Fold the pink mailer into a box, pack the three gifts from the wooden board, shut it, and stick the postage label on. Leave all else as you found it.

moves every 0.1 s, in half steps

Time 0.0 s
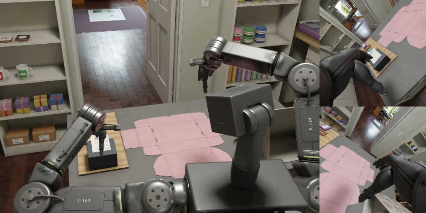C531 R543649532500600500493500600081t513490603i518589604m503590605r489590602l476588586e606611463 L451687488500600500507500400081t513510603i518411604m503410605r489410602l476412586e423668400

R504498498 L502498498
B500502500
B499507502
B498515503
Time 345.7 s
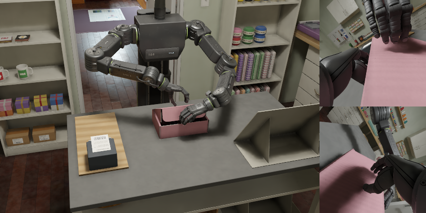C531 R528711601532593479593474527043t514512604i517568605m504567605r489568602l477570592e423666625 L534723582457590505584538538041t512487604i518433605m504433605r489432602l477430592e590686657

R508536477522500504500t498498500 Lt505521499
R507532481522500504500
R503522488516500503500t497498500
Rt497498501
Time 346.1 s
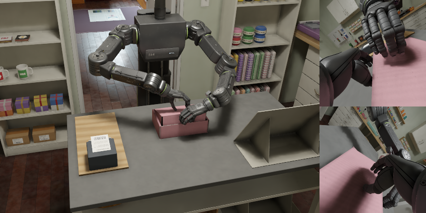C531 R528715598529595490593473524043t514512604i517568605m504567605r489568602l477570592e427670624 L534723582457590505584538538042t512487604i518433605m504433605r489432602l477430592e590686657

Rt497498501 Lt505520499
hold
Rt496497500
L498520504
Rt496496500 L502502502500496502500t506519499
R500506502 L506480500500490502500t506519498
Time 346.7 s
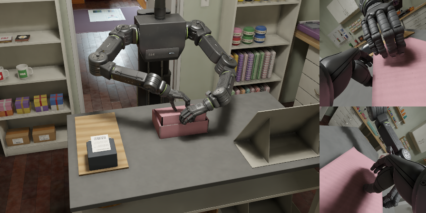C531 R528716598529595491593474524043t514512605i517568605m504567605r489568602l477570592e428671624 L534723582457590505584538538043t512488604i518433605m504433605r489432602l477430592e590686657

Rt495496500 L516466495498486496500
R502506504502500502500 L525458490493482487500t505511498
R500506504504500502500 L531458485488480479500t503502499
R500508500506500502500t499498499 L533462483488478475500t497488502
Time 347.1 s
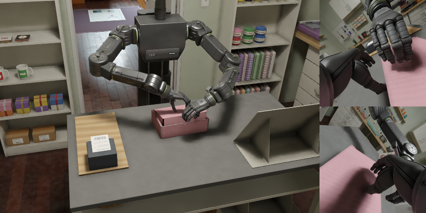C531 R529716598528595492594474523045t510510605i517568605m504567605r489568602l477570592e428671624 L538717579463593498583534545060t518505602i518433605m504433605r489432602l477430592e596683659

R500514496508500501500 L532466479488478475500t495485502
R502518496510500501500t501499499 L535466481488478475500
R502522496512500503500t501499500 L544472502492476481500t497493500e542458523
R502522496514500503500 L557478533497472488500e564460545
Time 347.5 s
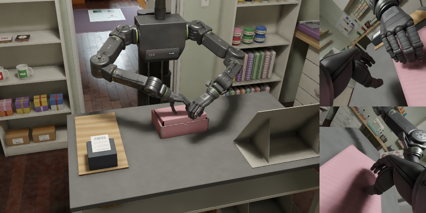C531 R529719597528596497594474522045t510510604i517568605m504567605r489568602l477570592e430673623 L544712576478597488580525554045t513490604i518433605m504433605r489432602l477430592e602676661

R502522496514500503500t502499501 L569484557502468494500e575468564
R502522498512500503500t502499501 L572486568504466496500
R502518500 L574486568504466498500
Rt503500500 L572488568504466498500
